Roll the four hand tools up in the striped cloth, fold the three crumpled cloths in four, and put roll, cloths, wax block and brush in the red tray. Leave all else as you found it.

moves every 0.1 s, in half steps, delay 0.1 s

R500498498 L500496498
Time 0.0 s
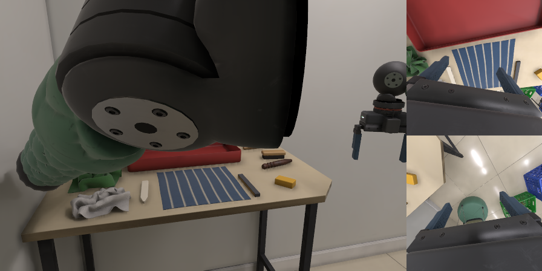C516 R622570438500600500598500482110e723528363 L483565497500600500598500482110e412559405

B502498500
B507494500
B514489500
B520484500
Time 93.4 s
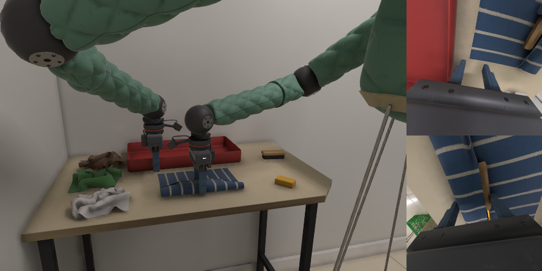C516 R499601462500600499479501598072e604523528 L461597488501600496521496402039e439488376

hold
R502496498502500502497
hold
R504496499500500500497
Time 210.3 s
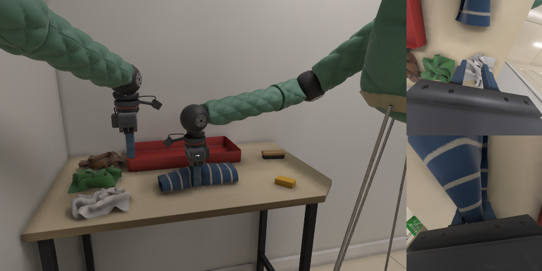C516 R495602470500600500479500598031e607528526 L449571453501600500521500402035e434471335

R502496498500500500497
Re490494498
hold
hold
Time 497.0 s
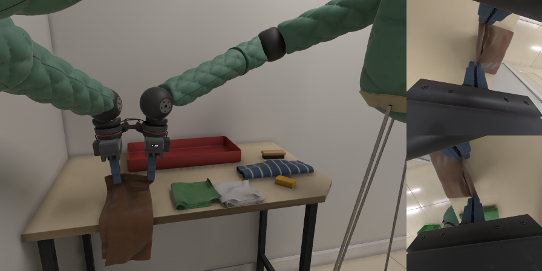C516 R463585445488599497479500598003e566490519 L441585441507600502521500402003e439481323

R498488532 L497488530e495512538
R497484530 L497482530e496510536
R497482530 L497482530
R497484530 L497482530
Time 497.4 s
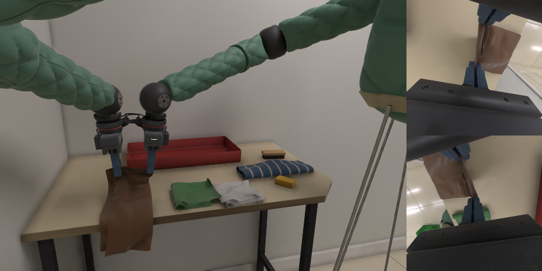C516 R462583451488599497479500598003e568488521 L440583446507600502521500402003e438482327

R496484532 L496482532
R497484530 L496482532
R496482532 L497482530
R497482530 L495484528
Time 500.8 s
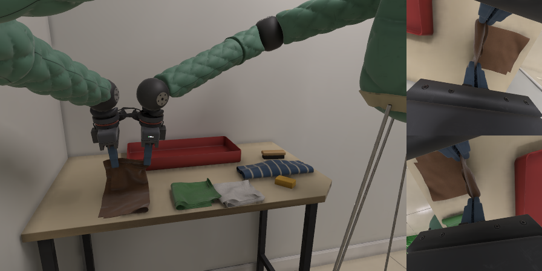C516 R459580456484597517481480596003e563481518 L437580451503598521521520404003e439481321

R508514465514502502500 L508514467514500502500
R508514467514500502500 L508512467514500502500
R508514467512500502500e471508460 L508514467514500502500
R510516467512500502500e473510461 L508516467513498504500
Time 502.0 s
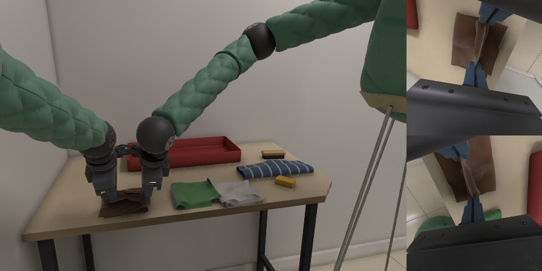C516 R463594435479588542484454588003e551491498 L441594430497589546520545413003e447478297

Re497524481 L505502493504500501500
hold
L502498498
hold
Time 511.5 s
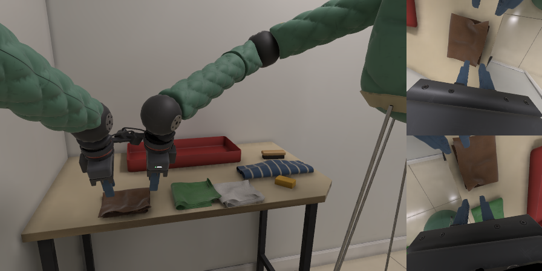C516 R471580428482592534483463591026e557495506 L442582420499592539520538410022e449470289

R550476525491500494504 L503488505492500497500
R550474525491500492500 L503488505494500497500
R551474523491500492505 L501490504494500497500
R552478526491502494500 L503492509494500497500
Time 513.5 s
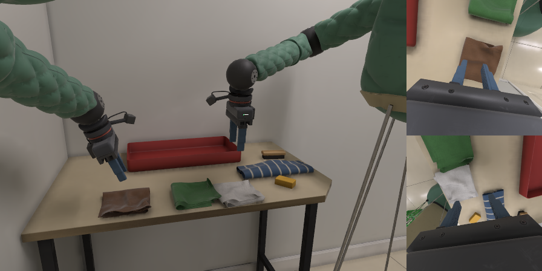C516 R531569468498600507479493598067e619486554 L446582442531593521523514404038e441481315

R554510536498500500503 L506498525496502491500
R553514534496500499500 L506498523496502489500
R553512532496500499504 L508498524496502489503
R557512535 L508500526496502489500
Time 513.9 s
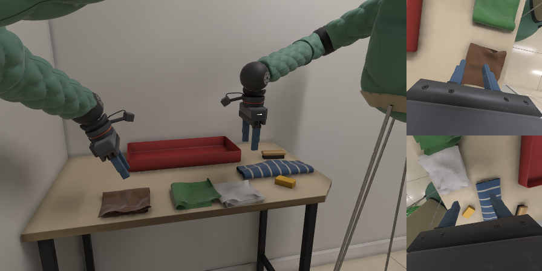C516 R542571476499600504479496598074e634486558 L446582447539590518522509403041e440484322

R555514534498500500503e557494510 L508500524496502491500
R555514534496500497500e559492511 L508498524496500491500
R553512534496500499503e559490509 L506498523496500489503
R555512534 L506498523498502489500
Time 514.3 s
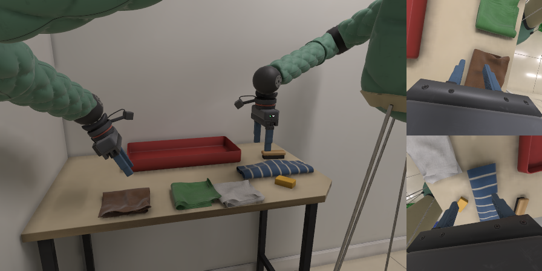C516 R554575484499600502479498598080e649484560 L448583453546588514522504403044e439487329

R553512534498500500500 L508498524498502489500
R544510526 L507498519497502491500
R531506518498500500500 L504498513497502495500
R517502509
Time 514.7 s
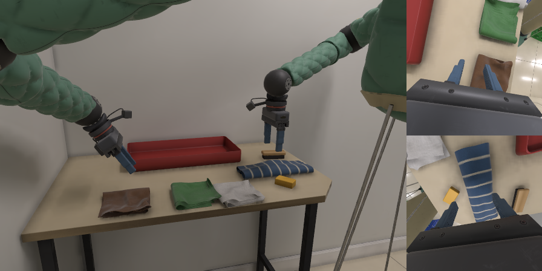C516 R564578490499600500479500598080e661483561 L449583457553584512520501402044e439490335

L502498500
hold
hold
hold
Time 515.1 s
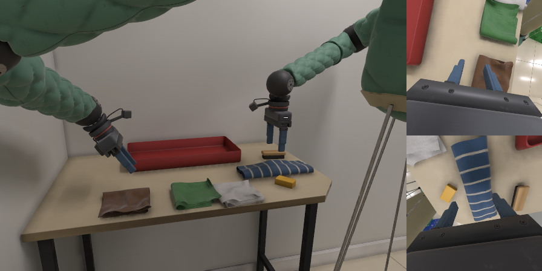C516 R565578491500600500479500598080e662483561 L448583458553584511520500402044e439490335

hold
R504512501502500500500
R502526500504500501500
R502532498504500501500
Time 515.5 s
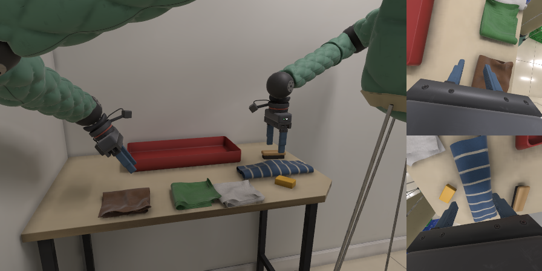C516 R565581491499600501479499598080e661485561 L449583458553584511520500402044e439490335

R504532499504500501497
R504532499504500501497
R502532498504500501500e481516494
R502532498504500501500e481516494
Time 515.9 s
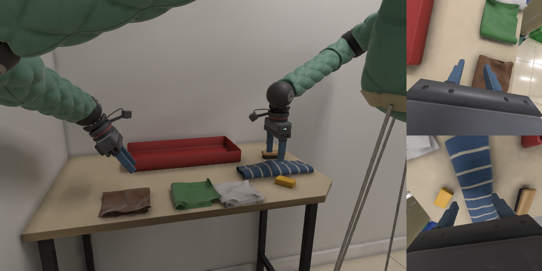C516 R565589491499600504479496598077e659489560 L449583458553584511520500402044e439490335

R502528498504500501500e487516496
R504526501e491516494
R502518500e492512497
R502516500e492510497
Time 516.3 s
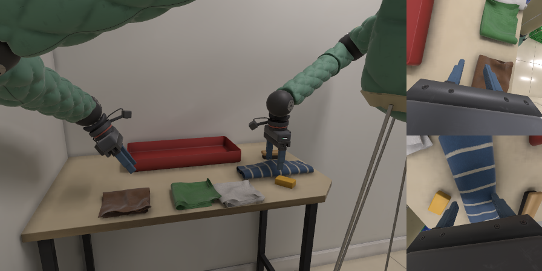C516 R565595491499600506479494598077e658492559 L448583458553584511520500402044e439490335

R502516498e492510497
R502516498e492510497
R502516498e492510497
R502510500e492508497
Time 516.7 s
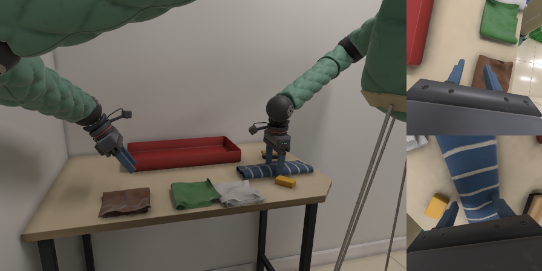C516 R565599491499600506479494598077e658494558 L449583458553584511520500402044e439490335

R502506500e494504499
R504506499e494504499
R504506499
R502506498
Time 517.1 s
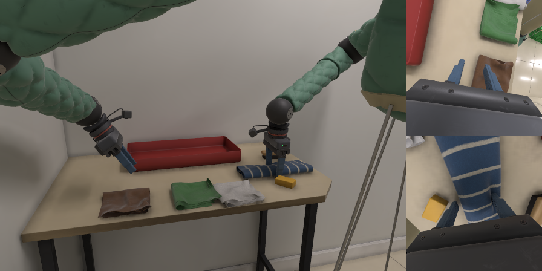C516 R565601491499600506479494598077e657495558 L449583458553584511520500402044e439490335

R502504500
R502502500
hold
hold
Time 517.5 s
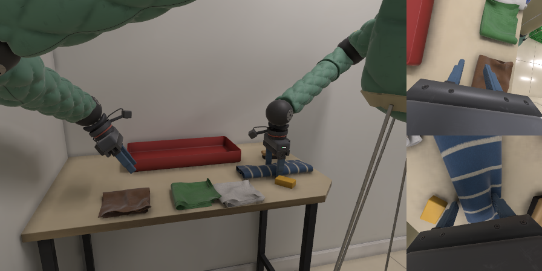C516 R565602491499600506479494598077e657495557 L448583458553584511520500402044e439490335

hold
hold
R502500498
hold
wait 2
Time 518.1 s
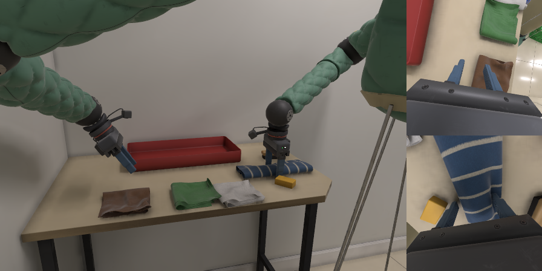C516 R565602491499600506479494598077e657496557 L448583458553584511520500402044e439490335

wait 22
R502498502500500502496
R501498504
R501498506500500500500
R501498506500500500496
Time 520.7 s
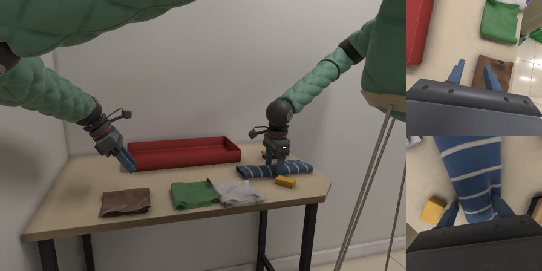C516 R564602492498600506479494598073e658495557 L449583458553584511520500402044e439490335

R501498506
R501498506500500500496
R501498506
R501498506500500500496
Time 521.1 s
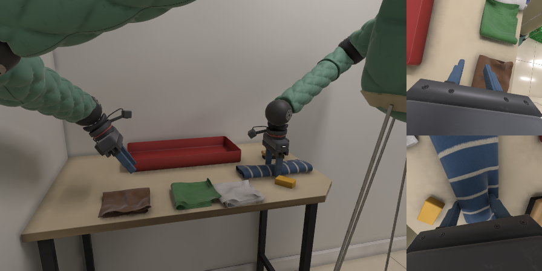C516 R564602493499600506479494598065e658495558 L448583458553584511520500402044e439490335

R501498506
R501498506500500500496
R501498506
R501500506
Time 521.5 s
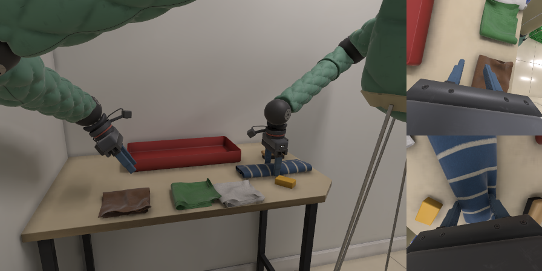C516 R564602495499600506479494598063e658494558 L449583458553584511520500402044e439490335

R501498504
R503498505
R503498507
R501498506
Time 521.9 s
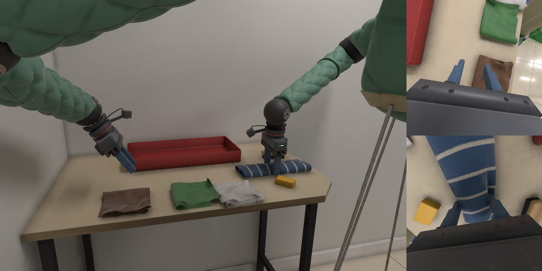C516 R564602496499600506479494598063e659494558 L448583458553584511520500402044e439490335

hold
hold
hold
hold
hold
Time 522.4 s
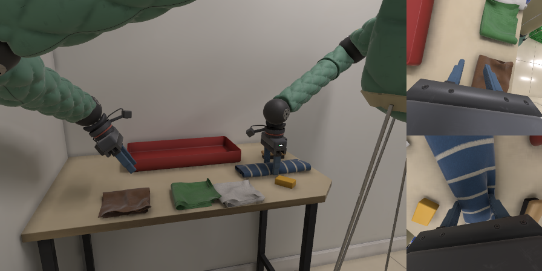C516 R563602496499600506479494598063e659494558 L448583458553584511520500402044e439490335

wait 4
R502498502
hold
hold
hold
R502496500
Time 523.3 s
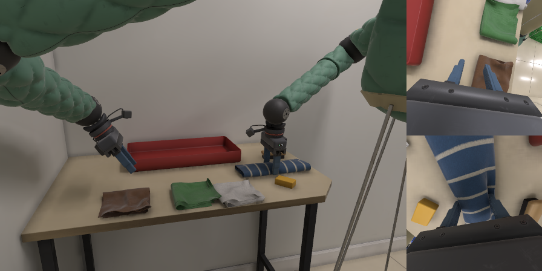C516 R563601497499600506479494598063e659494558 L448583458553584511520500402044e439490335

R502492500
R502490500
R502490500
R502488500
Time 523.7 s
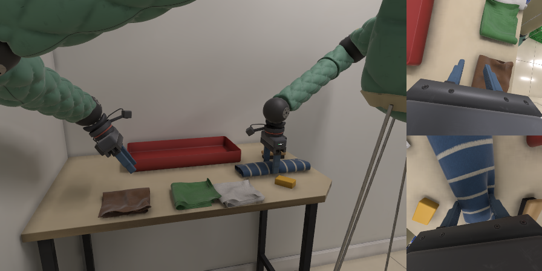C516 R563600497499600506479494598063e659493558 L448583458553584511520500402044e439490335

R502488500
R502488502
R502486502
R502484502498500500500
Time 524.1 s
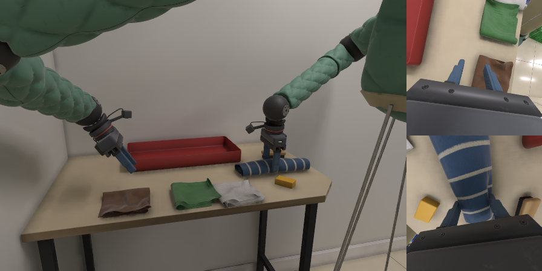C516 R563598498499600506479494598063e660492559 L449583458553584511520500402044e439490335

R502486502
R502486502498500500500e491490503
R502486502e493488505
R500484502498500500500
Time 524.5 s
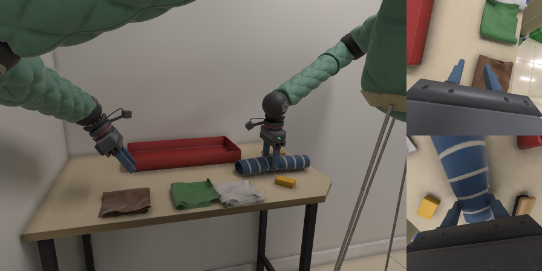C516 R563595498499600505479495598063e660490559 L449583458553584511520500402044e439490335

R500484502
hold
hold
hold
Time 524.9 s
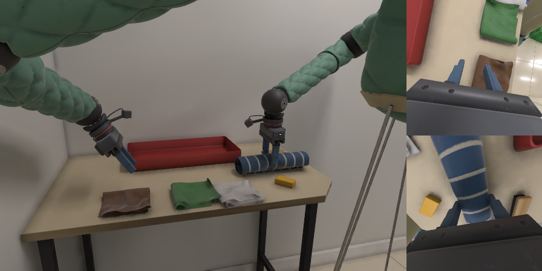C516 R562594499500600504479496598063e660489560 L449583458553584511520500402044e439490335

hold
R492496499
R480496500
R467496500498500500500
R459498501
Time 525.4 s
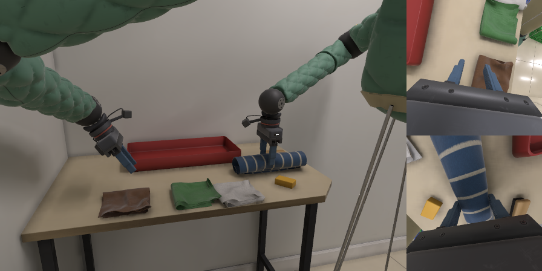C516 R558593499500600503479497598063e656489559 L448583458553584511520500402044e439490335

R455496500
R456496498500500502500
R456496498e452500495
R455496500
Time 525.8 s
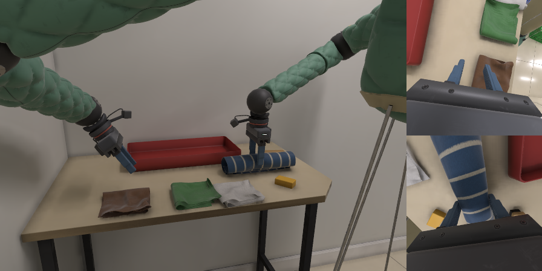C516 R547594498499600503479497598063e647490559 L448583458553584511520500402044e439490335

R456494498498500500500
R456496498
R454496498
R452496495
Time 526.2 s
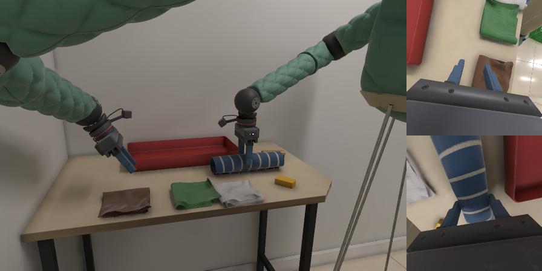C516 R537593498500600501479499598063e638491557 L448583458553584511520500402044e439490335

R452496493
R454494494
R454494496498500500500e452504487
R452496495e450502487
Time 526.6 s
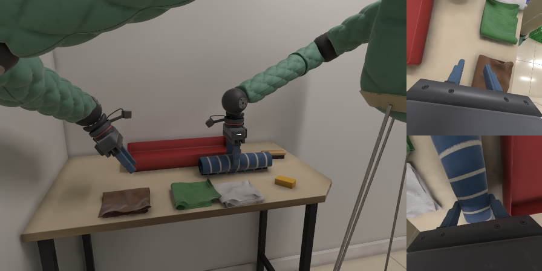C516 R525593497500600501479499598063e628492555 L448583458553584511520500402044e439490335

R454496496
R454494496500500502500
R456492498
R460490499
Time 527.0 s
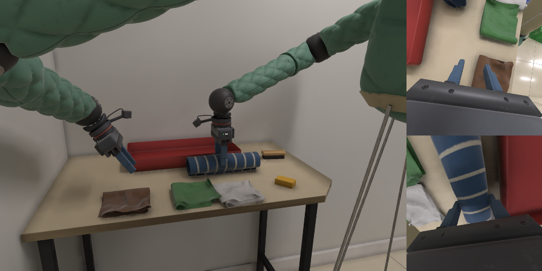C516 R515593496500600500479500598063e620493552 L448583458553584511520500402044e439490335

R463486501
R465482502
R472484507500500500500
R482484511
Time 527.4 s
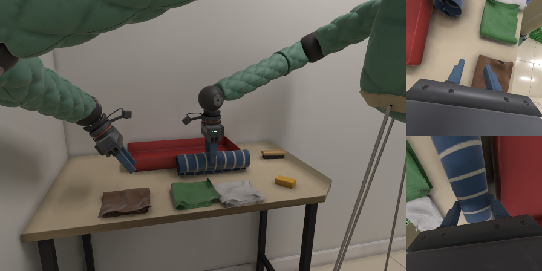C516 R507590497500600500479500598063e614492550 L448583458553584511520500402044e439490335

R491486515
R497488516e488492498
R500492510
R502494502
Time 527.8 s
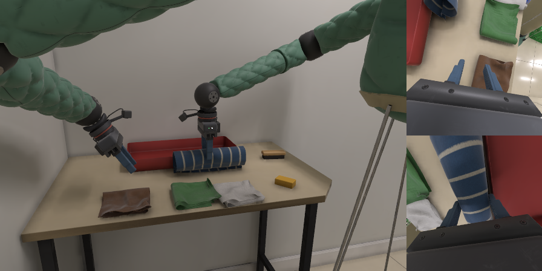C516 R505588500500600500479500598063e613490550 L449583458553584511520500402044e439490335

hold
hold
hold
hold
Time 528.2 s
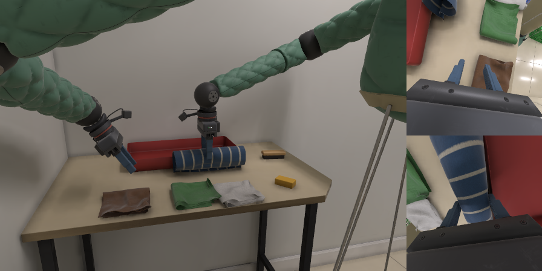C516 R505588500500600500479500598063e613490550 L448583458553584511520500402044e439490335

hold
hold
hold
hold
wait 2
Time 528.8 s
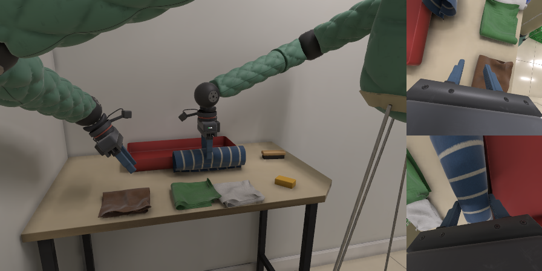C516 R505588500500600500479500598063e613490550 L448583458553584511520500402044e439490335

hold
R500494510
R498492522
R497492530
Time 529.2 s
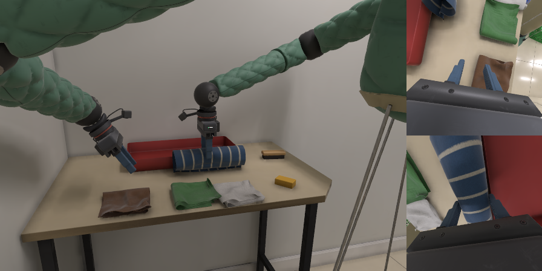C516 R504588502500600500479500598060e614489551 L448583458553584511520500402044e439490335

R496496534500500500496
R497498526
R500498512
R502496500500500500496
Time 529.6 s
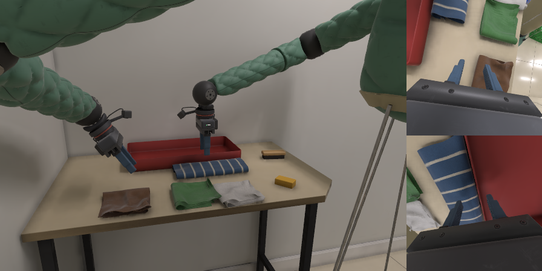C516 R503588508500600500479500598056e615489551 L449583458553584511520500402044e439490335

R502496498
R502496498500500500496
R504498501
R504498501500500500496
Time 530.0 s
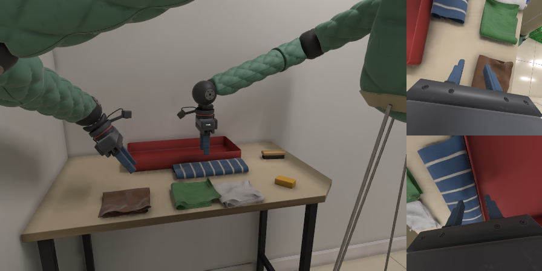C516 R503588507500600500479500598048e614489551 L448583458553584511520500402044e439490335

hold
R502496498500500500496
hold
R502496498500500502496
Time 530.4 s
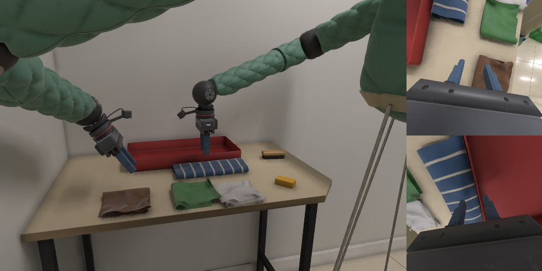C516 R503588507501600500479500598040e614489551 L449583458553584511520500402044e439490335

hold
R504498501500500500496
hold
R502498500500500500496
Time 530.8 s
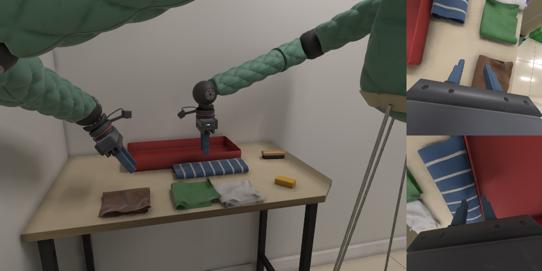C516 R503588507500600500479500598032e615489551 L449583458553584511520500402044e439490335

hold
R502496498500500500496
hold
R504498501500500500496
